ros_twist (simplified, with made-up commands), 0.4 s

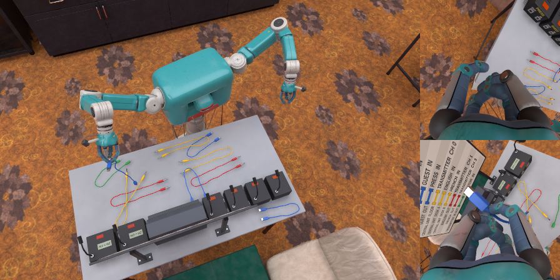R 345 -574 560, 56 -31 -77, -68 37 -64, 0, tips 0 16 97, 8 0 122, 0 -16 75, -6 0 120. L 361 415 292, 38 -17 -91, 82 -38 42, 0, tips 0 -15 98, 12 0 123, 0 16 75, -12 0 123. Base. Camera 960 -478 1659, -39 25 -88, 51 86 1

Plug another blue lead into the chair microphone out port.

right_twist: {linear: {x: 0.001, y: 0.000, z: 0.002}, angular: {x: 0.00, y: 0.00, z: 0.00}}
right_gripper: {position: 0.000}
right_thumb: {thumb_x: 0.000, thumb_y: 0.000, thumb_z: 0.000}
right_index: {index_x: 0.000, index_y: 0.000, index_z: 0.000}
right_middle: {middle_x: 0.000, middle_y: 0.000, middle_z: 0.000}
right_ring: {ring_x: 0.000, ring_y: 0.000, ring_z: 0.000}
left_twist: {linear: {x: 0.000, y: 0.000, z: 0.000}, angular: {x: 0.00, y: 0.00, z: 0.00}}
left_gripper: {position: 0.000}
left_thumb: {thumb_x: 0.000, thumb_y: 0.000, thumb_z: 0.000}
left_index: {index_x: 0.000, index_y: 0.000, index_z: 0.000}
left_middle: {middle_x: 0.000, middle_y: 0.000, middle_z: 0.000}
left_ring: {ring_x: 0.000, ring_y: 0.000, ring_z: 0.000}
cmd_vel: {linear: {x: 0.000, y: 0.000}, angular: {z: 0.000}}
